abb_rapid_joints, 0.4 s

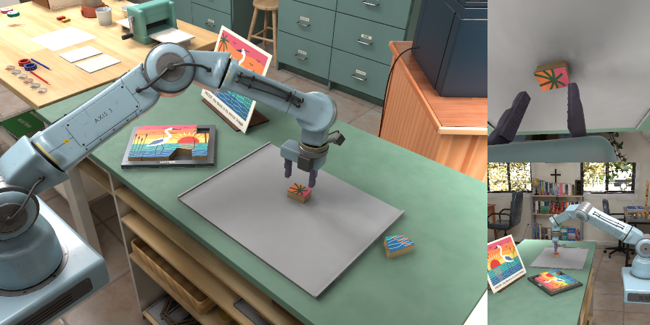R joints 10 61 -39 65 15 78 102, 641 -303 69, 0 0 -100, 13 -99 0, 56. Torso joints 462. Base. Camera -91 -781 754, 58 56 -59, 69 -73 -1
MoveAbsJ [10.0,60.8,-38.8,64.9,14.8,77.7,102.4], vmax, fine, tool0;
g_MoveTo 55.9;
Set_torso [462.5];
Set_base [0.0,0.0,0.0];

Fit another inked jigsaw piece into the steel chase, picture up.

MoveAbsJ [10.2,61.3,-38.6,64.9,15.4,76.7,102.4], vmax, fine, tool0;
Set_base [0.1,0.1,0.0];
